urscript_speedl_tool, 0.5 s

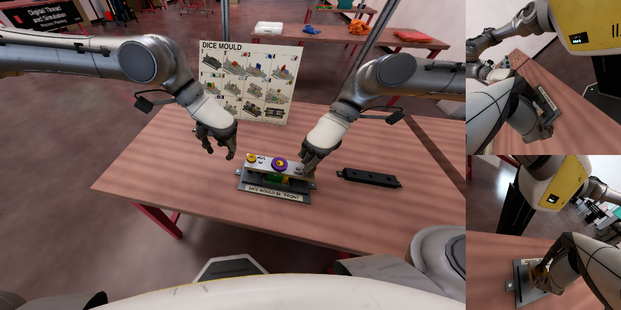R 226 366 264, 0 100 -1, -78 0 -62, 13, tips 15 30 134, 16 70 135, 7 48 68, -11 47 60. L -37 315 271, 0 100 0, -93 0 38, 23, tips 14 -24 134, 16 -78 136, 7 -47 80, -11 -44 71. Base. Camera 467, 0 77 64, 100 0 0

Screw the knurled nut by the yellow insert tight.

speedl(in_tool([0.000, 0.000, 0.000, 0.00, 0.00, 0.00]), a=5) # right
rq_move(202) # right
set_thumb([-0.003, -0.034, 0.006]) # right
set_index([-0.004, 0.038, 0.008]) # right
set_middle([0.000, -0.001, 0.002]) # right
set_ring([0.000, 0.000, 0.000]) # right
speedl(in_tool([0.000, 0.000, 0.000, 0.00, 0.00, 0.00]), a=5) # left
rq_move(200) # left
set_thumb([0.000, 0.000, 0.000]) # left
set_index([0.000, 0.000, 0.000]) # left
set_middle([0.000, 0.000, 0.000]) # left
set_ring([0.000, 0.000, 0.000]) # left
set_base([0.000, 0.000, 0.000])
